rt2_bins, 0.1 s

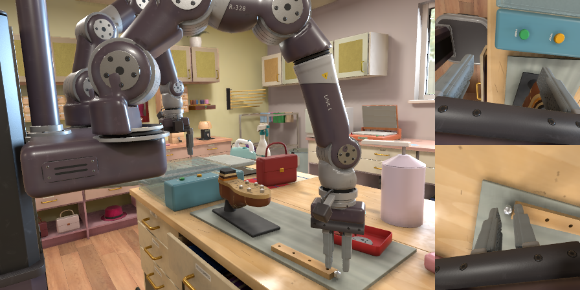R 398 -367 853, 0 -1 -100, -49 87 -1, 21. L 337 233 1012, 0 -1 -100, 100 -8 0, 94. Base. Camera -96 -712 1178, 53 83 -14, 84 -54 -5

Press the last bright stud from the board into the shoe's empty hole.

0 128 128 124 128 128 129 198 128 128 128 128 128 128 1 128 128 128
